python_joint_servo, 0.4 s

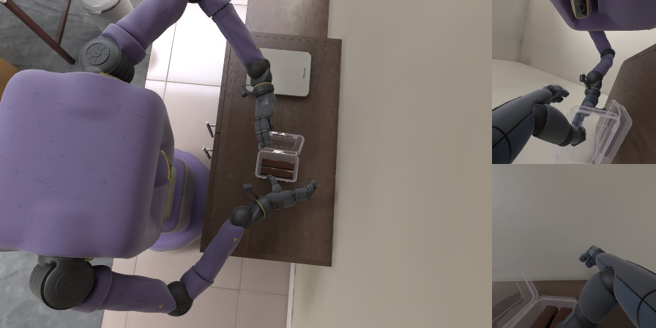R joints 50 17 -62 93 -9 -33 106, 597 56 58, 31 79 -53, 93 -14 34, 83, tips 18 -31 90, 26 113 92, 7 113 92. L joints 102 61 -125 102 32 39 14, 516 188 93, 49 -63 -60, 14 74 -66, 72, tips 20 -31 105, 26 -119 95, 7 -119 95. Torso joints 261. Camera 475 -97 999, -3 19 -98, 99 10 -1
right.servo_j([0.873, 0.297, -1.090, 1.623, -0.159, -0.579, 1.850])
right.gripper.move(0.083)
right.move_thumb(0.018, -0.031, 0.090)
right.move_index(0.026, 0.113, 0.092)
right.move_middle(0.007, 0.113, 0.092)
left.servo_j([1.783, 1.061, -2.189, 1.774, 0.565, 0.688, 0.246])
left.gripper.move(0.072)
left.move_thumb(0.020, -0.031, 0.105)
left.move_index(0.026, -0.119, 0.095)
left.move_middle(0.007, -0.119, 0.095)
torso.move(0.261)

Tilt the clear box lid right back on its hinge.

right.servo_j([0.851, 0.287, -1.080, 1.608, -0.207, -0.562, 1.854])
right.move_thumb(0.007, -0.032, 0.087)
left.servo_j([1.786, 1.066, -2.198, 1.731, 0.408, 0.674, 0.369])
left.gripper.move(0.070)
left.move_thumb(0.020, -0.033, 0.105)
